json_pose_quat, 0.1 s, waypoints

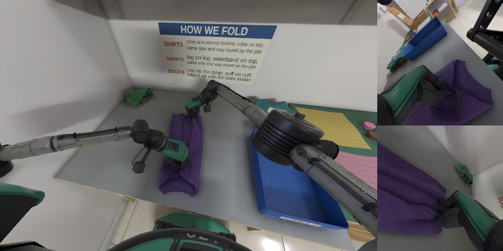R 624 70 31, 11 -4 -99, 12 99 -3, 0, tips 15 40 125, 22 52 126, 3 49 126, -13 47 122, -28 49 109. L 331 89 40, 0 0 -100, -8 100 0, 0, tips 16 -37 124, 21 -52 126, 5 -51 126, -13 -47 122, -28 -49 109. Base. Head 9 43. Camera 128 13 529, 64 11 -76, 15 -99 -2
{"right": {"position": [0.624, 0.070, 0.031], "rotation": [0.056, 0.057, 0.997, -0.019], "gripper": 0.000, "thumb": [0.015, 0.040, 0.125], "index": [0.022, 0.052, 0.126], "middle": [0.003, 0.049, 0.126], "ring": [-0.013, 0.047, 0.122], "little": [-0.028, 0.049, 0.109]}, "left": {"position": [0.331, 0.089, 0.040], "rotation": [0.001, -0.040, 0.999, 0.000], "gripper": 0.000, "thumb": [0.016, -0.037, 0.124], "index": [0.021, -0.052, 0.126], "middle": [0.005, -0.051, 0.126], "ring": [-0.013, -0.047, 0.122], "little": [-0.028, -0.049, 0.109]}, "base": [0.000, 0.000, 0.000], "head": [0.151, 0.751]}

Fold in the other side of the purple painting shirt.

{"right": {"position": [0.624, 0.069, 0.031], "rotation": [0.051, 0.062, 0.997, -0.015], "thumb": [0.017, 0.057, 0.118], "index": [0.020, 0.042, 0.122], "middle": [0.004, 0.043, 0.122], "little": [-0.028, 0.050, 0.109]}, "left": {"position": [0.330, 0.088, 0.040], "rotation": [0.000, -0.040, 0.999, 0.000], "thumb": [0.020, -0.070, 0.109], "index": [0.019, -0.031, 0.117], "middle": [0.005, -0.041, 0.121], "little": [-0.028, -0.050, 0.109]}, "base": [0.000, 0.000, 0.001], "head": [0.149, 0.750]}
